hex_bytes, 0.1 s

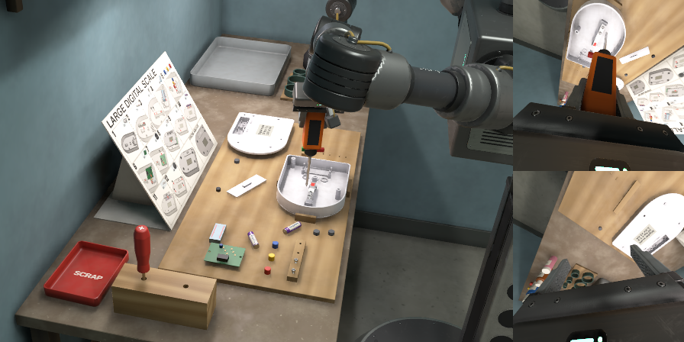R 232 737 1702, -9 99 11, -79 0 -61, 110. L 163 684 1305, -1 87 50, -100 0 -2, 42. Base. Camera 936, 3 53 85, 100 -5 0

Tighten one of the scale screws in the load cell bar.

8008008008008008000007F17DF83081B80E82DB58800800800
